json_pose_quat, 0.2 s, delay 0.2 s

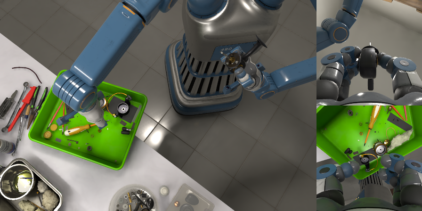R 442 -570 183, -11 -7 -99, -88 -46 13, 33, tips 0 -28 107, 15 28 109, -15 28 109. L 417 -158 314, -4 -63 77, 98 14 17, 22, tips 0 23 115, 16 -22 117, -16 -23 117. Camera 687 -402 901, -31 4 -95, 14 99 0
{"right": {"position": [0.442, -0.570, 0.183], "rotation": [0.060, 0.853, -0.518, -0.029], "gripper": 0.033, "thumb": [0.000, -0.028, 0.107], "index": [0.015, 0.028, 0.109], "middle": [-0.015, 0.028, 0.109]}, "left": {"position": [0.417, -0.158, 0.314], "rotation": [0.729, 0.274, 0.196, -0.597], "gripper": 0.022, "thumb": [0.000, 0.023, 0.115], "index": [0.016, -0.022, 0.117], "middle": [-0.016, -0.023, 0.117]}}

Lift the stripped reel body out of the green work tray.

{"right": {"position": [0.450, -0.644, 0.124], "rotation": [-0.001, 0.777, -0.630, 0.003], "gripper": 0.037, "thumb": [0.000, -0.030, 0.108], "index": [0.015, 0.029, 0.109], "middle": [-0.015, 0.029, 0.109]}, "left": {"position": [0.411, -0.153, 0.326], "rotation": [0.602, 0.160, 0.183, -0.761], "gripper": 0.007, "thumb": [0.000, 0.008, 0.107], "index": [0.007, -0.010, 0.111], "middle": [-0.008, -0.008, 0.109]}}
